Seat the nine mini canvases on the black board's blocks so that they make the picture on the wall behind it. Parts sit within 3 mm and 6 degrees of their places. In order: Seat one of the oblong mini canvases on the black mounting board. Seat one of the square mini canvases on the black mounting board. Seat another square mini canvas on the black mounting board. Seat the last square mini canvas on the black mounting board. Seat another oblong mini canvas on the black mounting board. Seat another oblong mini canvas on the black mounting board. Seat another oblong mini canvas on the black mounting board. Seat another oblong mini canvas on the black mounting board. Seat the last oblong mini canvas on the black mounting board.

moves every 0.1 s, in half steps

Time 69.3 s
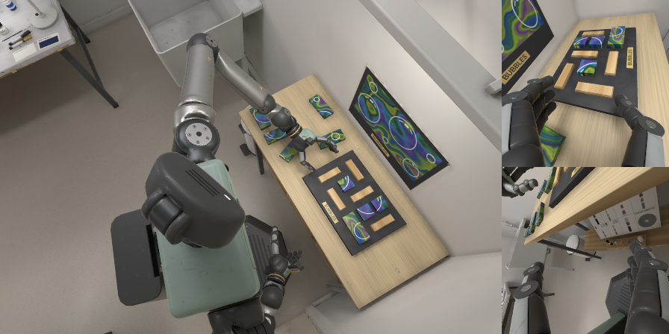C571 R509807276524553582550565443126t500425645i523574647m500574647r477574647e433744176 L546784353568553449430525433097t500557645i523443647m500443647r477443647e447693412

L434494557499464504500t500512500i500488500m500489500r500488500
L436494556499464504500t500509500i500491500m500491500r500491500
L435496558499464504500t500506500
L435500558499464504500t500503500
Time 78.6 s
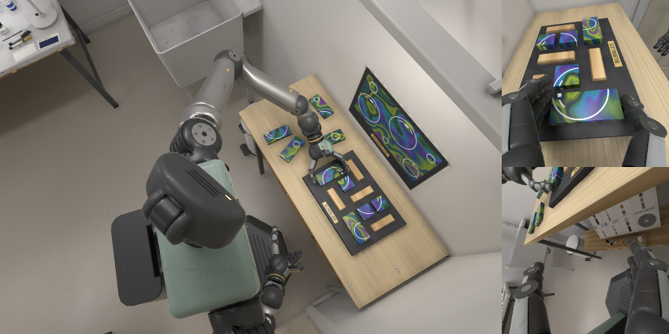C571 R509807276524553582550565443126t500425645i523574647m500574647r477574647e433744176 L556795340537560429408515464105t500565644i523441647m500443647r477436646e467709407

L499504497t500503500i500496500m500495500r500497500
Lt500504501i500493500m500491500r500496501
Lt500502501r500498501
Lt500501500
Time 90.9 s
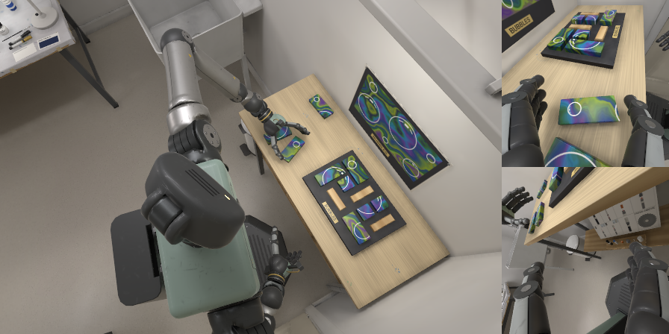C571 R509807276524553582550565443126t500425645i523574647m500574647r477574647e433744176 L521790372565554446429515431122t500571644i523431647m500431646r477431646e431686410

L497514497
L498530495502500501500t500497500i500501499m500502500r500502500
L498536495t500494500i500504500m500506500r500506500
L499534496i500505500
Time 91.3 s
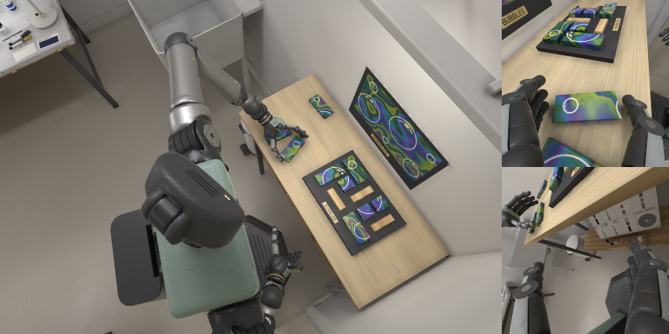C571 R509807276524553582550565443126t500425645i523574647m500574647r477574647e433744176 L520796371564554446429515431117t500568645i523433647m500434647r477433647e433690411

L501524498t500496500i500505500m500504500r500505500
L499514497t500500501i500501500m500501500r500501500
L499506497t500494502i500503501m500504501r500504501
Lt500485503i500507502m500508502r500508502
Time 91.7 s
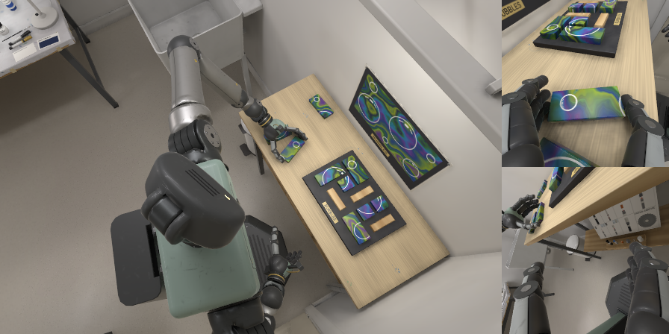C571 R509807276524553582550565443126t500425645i523574647m500574647r477574647e433744176 L520800371564554446429515431110t500565645i523436647m500438647r477437647e434693410

Lt500475502i500513502m500513502r500514502
Lt500479502r500515502
Lt500482501i500508500m500508500r500520502
L499490497m500505499r500524502
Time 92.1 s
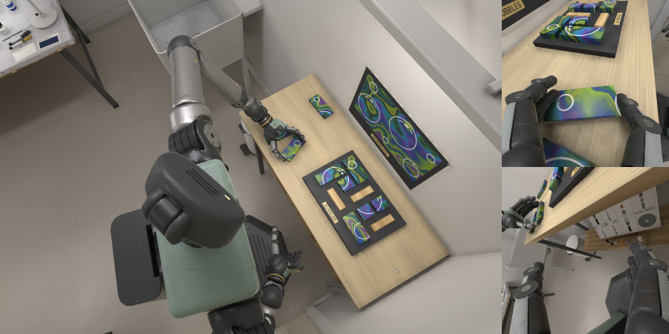C571 R509807276524553582550565443126t500425645i523574647m500574647r477574647e433744176 L520800371564554446429515431088t500557647i523450648m500451648r477434646e434693410

L499474497t500489500i500501499m500501499r500518502
L501460498t500494499i500497499m500497499r500516502
L500456500t500497499i500494499m500494499r500514502
L501464498t500499500i500494500m500494500r500512502
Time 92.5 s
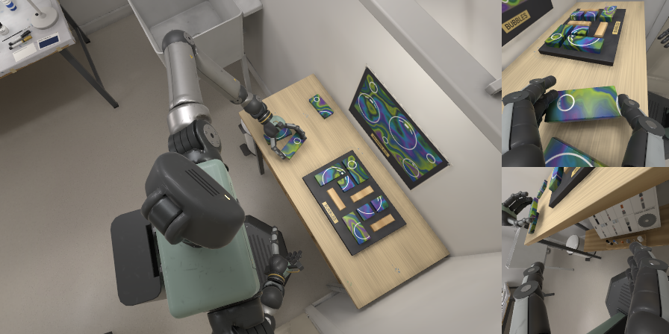C571 R509807276524553582550565443126t500425645i523574647m500574647r477574647e433744176 L520793371564554446429516431092t500559645i523448648m500450647r477435645e432688411

Lt500499500i500495500m500495500r500510502
Lt500499501i500496500m500496500
Lt500499500i500497499r500508501
L499498497t500499500m500498499r500507501
L505492493500502500500t500499500i500498499m500498499r500506501
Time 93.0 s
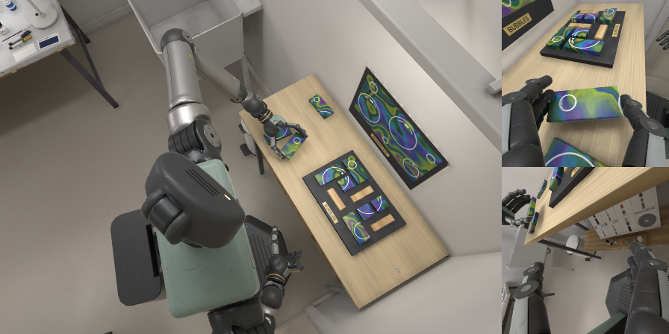C571 R509807276524553582550565443126t500425645i523574647m500574647r477574647e433744176 L520791371564554446429515431102t500563645i523442647m500444647r477437646e431686411

L514484484r500505501
L530478468500504500500
L545478454497506501500
L558478442497508501500
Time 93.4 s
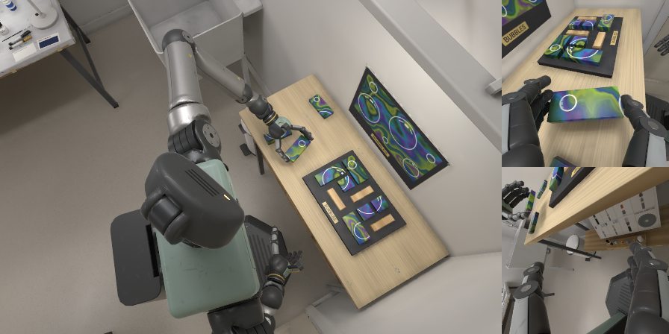C571 R509807276524553582550565443126t500425645i523574647m500574647r477574647e433744176 L526787365563554444427515433104t500564645i523441647m500443646r477438646e433688411

L568480432499510502500r500504501
L572484427499510502500
L573486424497510503500m500499500
L572486426497510503500e560548498
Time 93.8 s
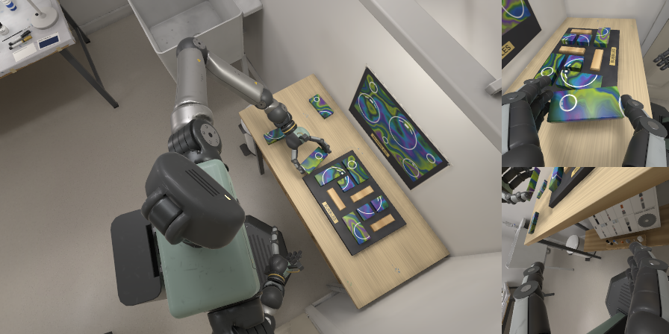C571 R509807276524553582550565443126t500425645i523574647m500574647r477574647e433744176 L541784350557554438422512439104t500564645i523440647m500442646r477438646e442698411

L574488428499510502500
L574490426499510502500
L572494426499510502500
L572494426499510502500
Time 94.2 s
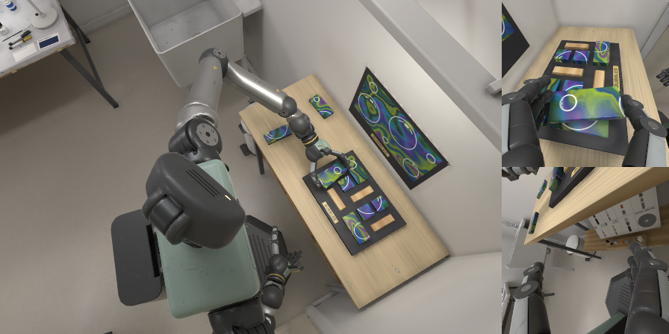C571 R509807276524553582550565443126t500425645i523574647m500574647r477574647e433744176 L557782334551554433417510445105t500564645i523440647m500442646r477438646e457709408

L573496424499510502500
L573500424499510502500
L570504425499510502500e592530462
L570506425497510501500
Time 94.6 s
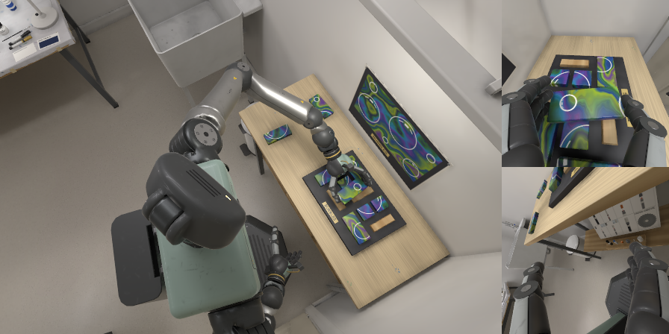C571 R509807276524553581550565443126t500425645i523574647m500574647r477574647e433744176 L571783320546554429414508450105t500564645i523440647m500442646r477438646e477718401

L570508427499508502500
L570510427499508502500
L570510427499510502500
L566510432499510502500
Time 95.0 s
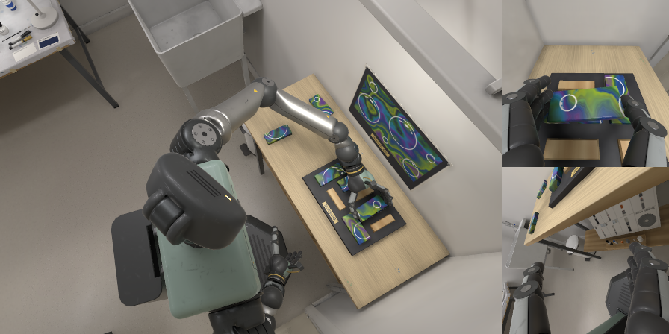C571 R509807276524553582550565443126t500425645i523574647m500574647r477574647e433744176 L589785301539553425409506458105t500564645i523440647m500442646r477438646e496723387

L556510443499506502500e572500440
L540508457499504502500
L524502472
L512500485500502500500
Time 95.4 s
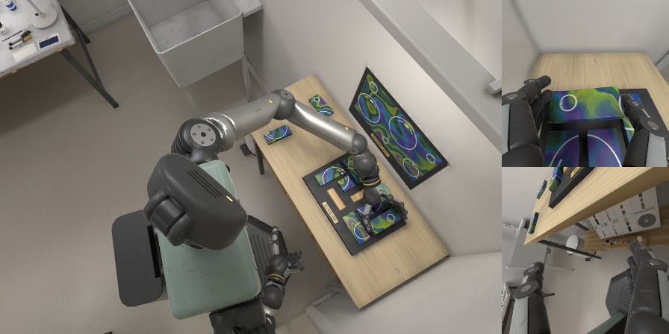C571 R509807276524553582550566443126t500425645i523574647m500574647r477574647e433744176 L599787291535554423408504462105t500564645i523440647m500442646r477438646e508723377

L505500493
L503500499
hold
hold
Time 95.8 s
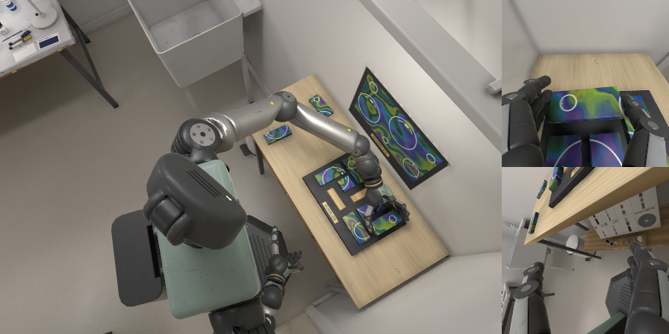C571 R509807276524553582550566443126t500425645i523574647m500574647r477574647e433744176 L600788291534553423407504462105t500564645i523440647m500442646r477438646e509723375

hold
L499506502501500498500
L501514504t500499500r500503500
L499520504501498498500r500501500
L499520502t500501500r500499500
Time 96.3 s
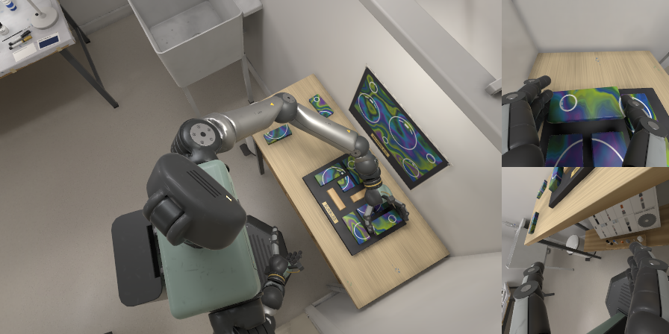C571 R509807276524553582550565443126t500425645i523574647m500574647r477574647e433744176 L600790291535553423408505462105t500564644i523440647m500442646r477438646e509724375

L497516501i500499500m500499500
L498512499t500501500i500498500m500498500r500499500
L498508499t500501500m500498500r500499500
L498504499t500503500i500495500m500494500r500497500
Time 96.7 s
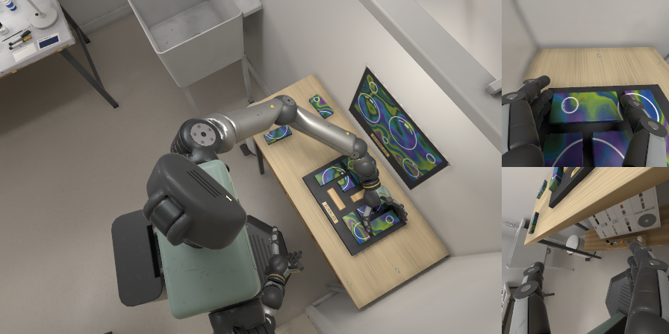C571 R509807276524553582550565443126t500425645i523574647m500574647r477574647e433744176 L600794291535553423408506462108t500566644i523439647m500440647r477436646e509726373

L498502499t500504501i500494500m500493500r500496501
Lt500503501m500494500r500498501
hold
Lt500501500
hold
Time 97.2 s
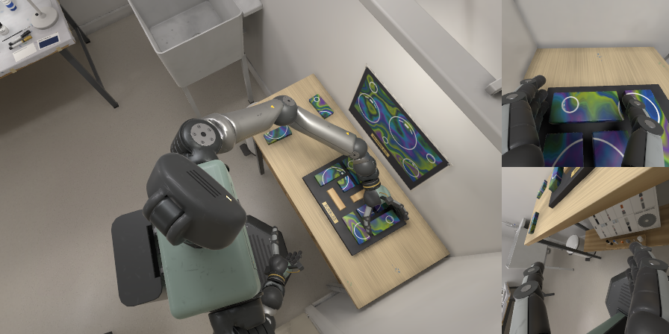C571 R509807276524553582550565443126t500425645i523574647m500574647r477574647e433744176 L600794292535553423408505461118t500569645i523433647m500433647r477433647e509726373

hold
L497482501
L495464507502500501500t500498500i500502500m500502500r500501500
L486458533508498503500t500494500i500505500m500505500r500505500
L474464563513498505500t500491500i500508500m500509500r500508500
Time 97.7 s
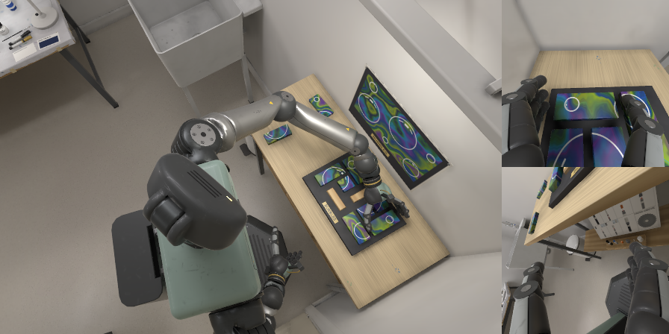C571 R509807276524553582550566443126t500425645i523574647m500574647r477574647e433744176 L600789293535555424408505461116t500568645i523434647m500434647r477434647e507723377

L468472586516498508500t500490500i500510500m500510500r500510500e475456555
L465482596518496510500t500492500i500511500m500511500r500510500e473454554
L463486600518496510500t500494500i500511500m500511500r500511500e472456550
L464488598518498510500t500494500i500511500m500511500r500511500
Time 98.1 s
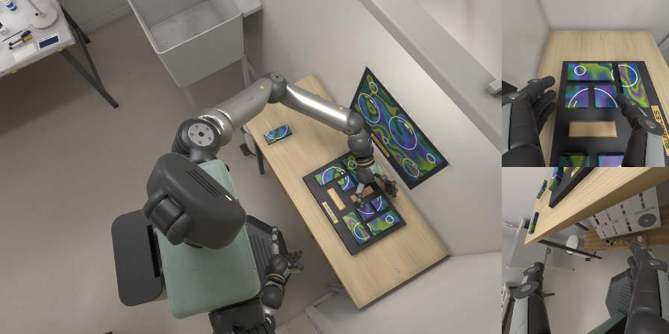C571 R509807276524553582550565443126t500425645i523574647m500574647r477574647e433744176 L592784315533567434409504459091t500557645i523448647m500448647r477447647e501714390

L464488598520496509500t500494500i500511500m500511500r500511500
L463490595520496509500t500493499i500510500m500505500r500511500
L464492598519496511500t500492499i500505500m500505500r500505500
L464494598519496513500t500491500i500504500m500505500r500504500
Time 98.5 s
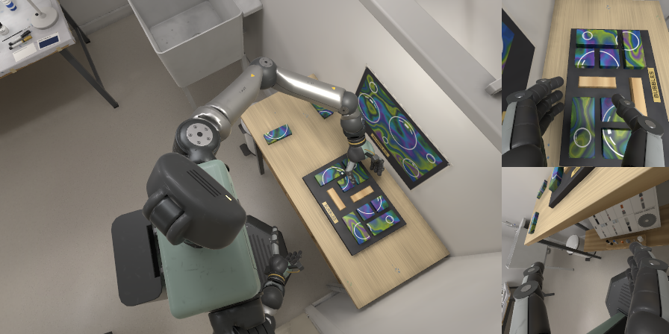C571 R509807276524553582550565443126t500425645i523574647m500574647r477574647e433744176 L584783337530578445410504457075t500550645i523460647m500457647r477459647e494707397

L463496600519496513500t500494500i500501500m500501500r500501500e480462523
L464498598519496511500i500504500m500503500r500505500
L465500596519496511500t500500499i500501500m500501500r500501500
L462502597519496511500t500497500m500502500
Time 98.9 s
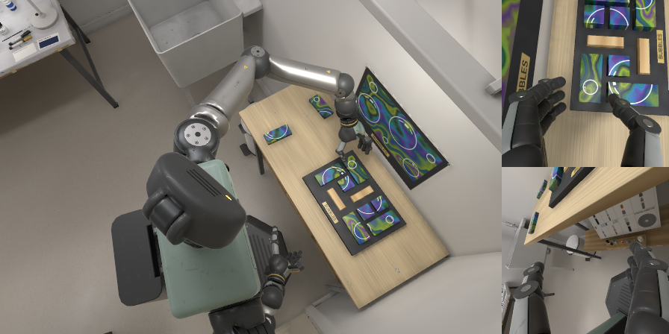C571 R509807276524553582550565443126t500425645i523574647m500574647r477574647e433744176 L577783359525587458411503454066t500544645i523462647m500461647r477462647e488700402

L462504597519496511500t500497500i500501500m500502500r500501500
L464506598519496513500t500488499i500506499m500506499r500506499
L465510594517496512500t500498500i500499500m500501500r500499500e498480506
L465510596519496513500t500499500i500498500m500499500r500498500
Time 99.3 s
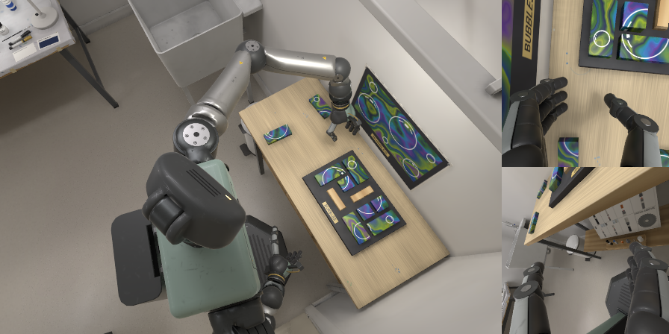C571 R509807276524553582550565443126t500425645i523574647m500574647r477574647e433744176 L569785381518594471413502451056t500538644i523465646m500464646r477465646e486696404

L464512598519496511500
L464514593519496511500m500498500
L463514595519496513500
L466514592517496512500t500501500
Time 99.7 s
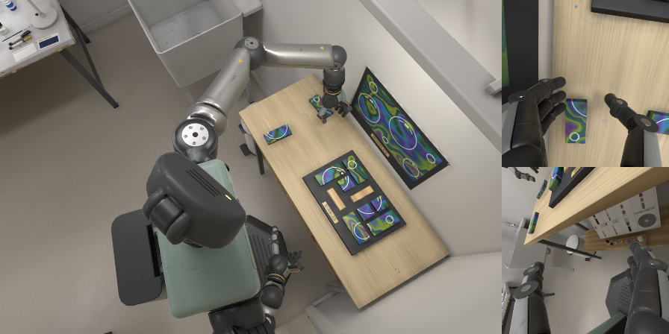C571 R509807276524553582550565443126t500425645i523574647m500574647r477574647e433744176 L562788403511598484414501449060t500539645i523462646m500462646r477462647e485694405

L469514584517496512500
L474512569514498509500
L481508548511498506500
L488504528507498505500
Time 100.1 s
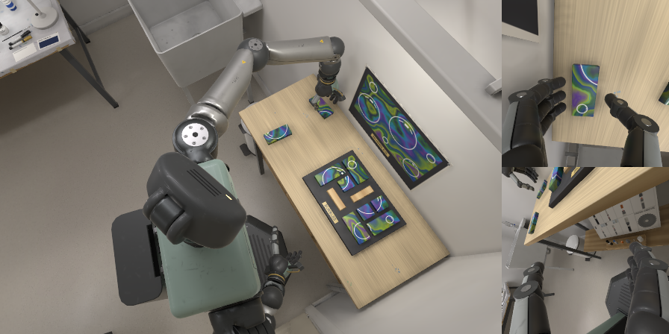C571 R509807276524553582550565443126t500425645i523574647m500574647r477574647e433744176 L556792419504600494415500447060t500540645i523462646m500462646r477462647e487694404

L494500513
L496498505
L497498501502500501500
hold
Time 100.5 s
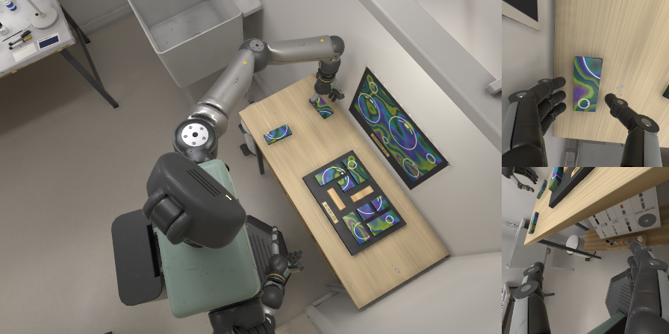C571 R509807276524553582550565443126t500425645i523574647m500574647r477574647e433744176 L555792422503600495415500447060t500540645i523462646m500462646r477462647e488694403

hold
hold
L497514497e503500497
L495530496501498498500t500498500i500502500m500502500r500502500
L498534495t500495500i500505500m500505500r500505500
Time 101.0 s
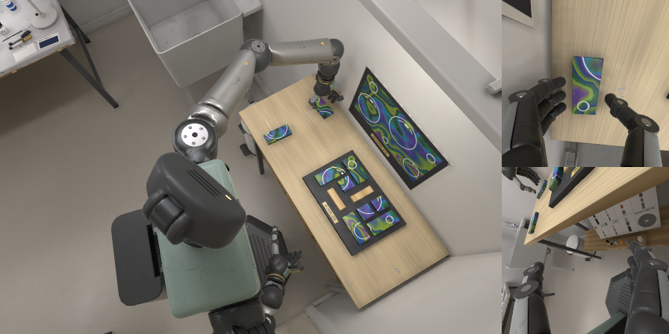C571 R509807276524553582550565443126t500425645i523574647m500574647r477574647e433744176 L555796421503600496416500446060t500540645i523462646m500462646r477462647e489695403

L497532497
L499522497t500495500i500505500m500505500r500505500
L499514497t500497500i500501500m500501500r500501500
Lt500491498i500505499m500505499r500505499
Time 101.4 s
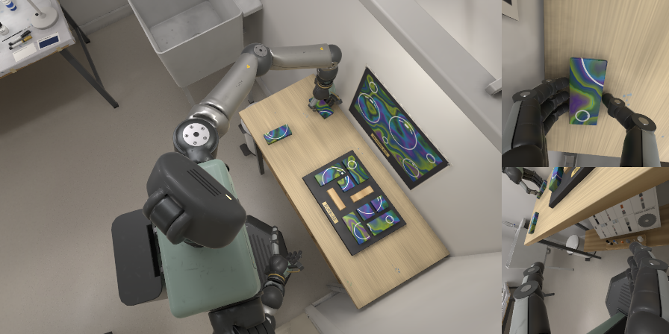C571 R509807276524553582550565443126t500425645i523574647m500574647r477574647e433744176 L555801421503600496416500446050t500535645i523467646m500467646r477467647e490698402

Lt500498500i500502500m500502500r500502500
Lt500493499i500504500m500504500r500504500
Lt500486497i500508499m500507499r500508499
L499494497t500479494i500511498m500511498r500511498
L499480497
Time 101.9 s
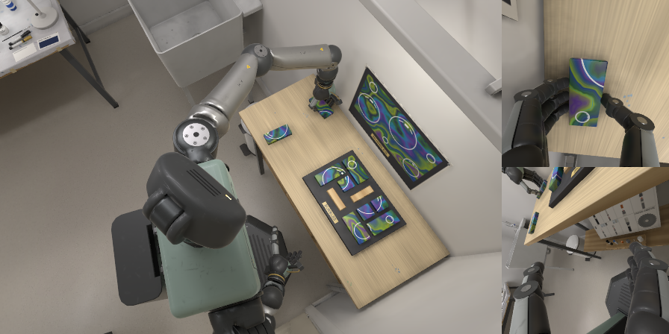C571 R509807276524553582550565443126t500425645i523574647m500574647r477574647e433744176 L555801421503600496416501446045t500532644i523469646m500469646r477469647e490698402

L499466497i500512498m500512498r500512498
L499456497t500482495i500511498m500511498
L497458497t500483496m500510498r500511498
L497472497t500484496i500510498m500509498r500510498
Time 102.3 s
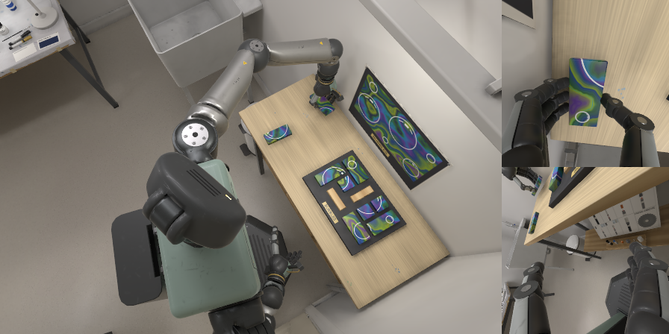C571 R509807276524553582550565443126t500425645i523574647m500574647r477574647e433744176 L555794421504600496416501446045t500531644i523469647m500469646r477469647e487694404

L499490497t500485496i500509498r500509498
Lm500508498
Lt500485497m500508499
L499496496500502500500t500486497i500508499
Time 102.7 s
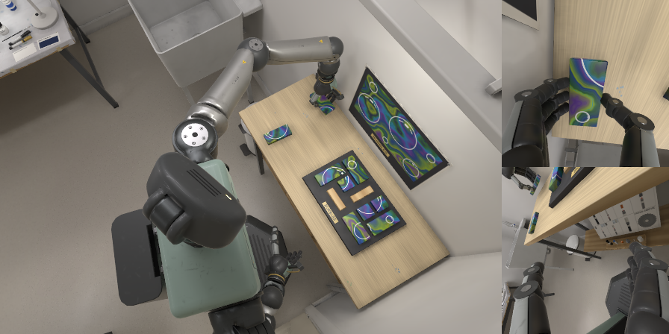C571 R509807276524553582550565443126t500425645i523574647m500574647r477574647e433744176 L555793421504600496416501446045t500532644i523469646m500469646r477469647e487694404

L499488489500506500500
L500480483499512502500r500508499
L500480475499522502500
L502484465499530502500
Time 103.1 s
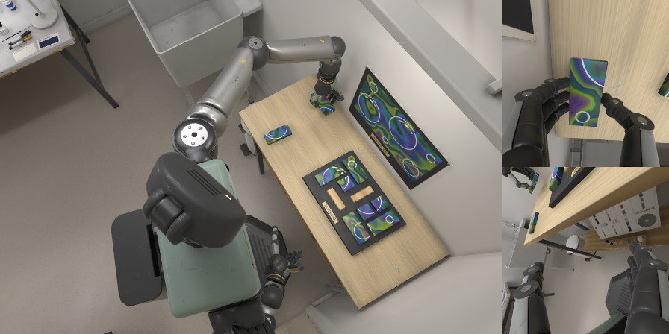C571 R509807276524553582550565443126t500425645i523574647m500574647r477574647e433744176 L555790418502600495411500454045t500532645i523469647m500469647r477469647e487693404

L500488458499534502500t500487497i500507498m500507498
L500490456499536502500r500507498
L501490454499538502500m500506499
L503490454499538502500i500507499e510488495
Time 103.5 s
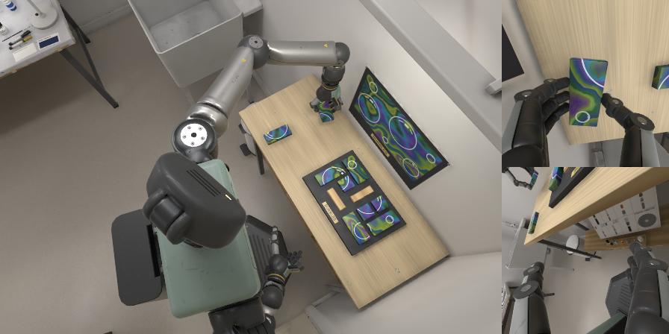C571 R509807276524553582550565443126t500425645i523574647m500574647r477574647e433744176 L555788409499600495402498480045t500532645i523469646m500469646r477469647e488691404

L503492454499538502500t500486497i500508499m500507499r500508499e519478494
L501492454499538502500t500485497m500508499e519476494
L501492454499538502500r500509498
L501492454499538502500
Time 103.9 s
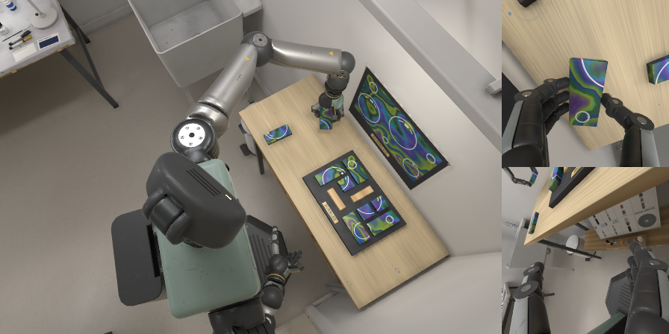C571 R509807276524553582550565443126t500425645i523574647m500574647r477574647e433744176 L556787401497600495400497505045t500532645i523469647m500469647r477469647e491687403

L501490454499538502500t500486496r500508498e520484492
L501492454499538502500t500487497i500507499m500507499e520480490
L501492454499538502500r500507499e520486490
L502492452501538503500t500488498m500506499e522488486
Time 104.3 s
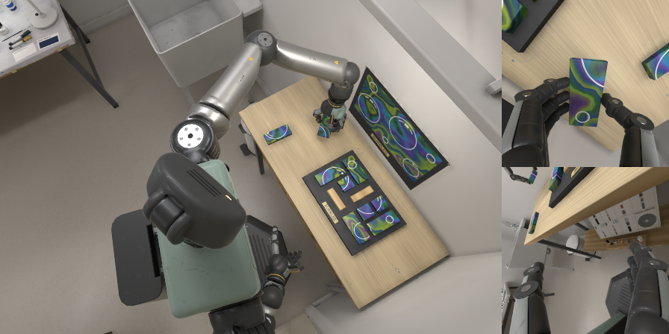C571 R509807276524553582550565443126t500425645i523574647m500574647r477574647e433744176 L556786390494600496407496537045t500532645i523469647m500469647r477469647e495684401

L501494454501538503500
L501494454501538503500
L500494456499536502500t500489498i500506499r500506499
L501494454500538500500
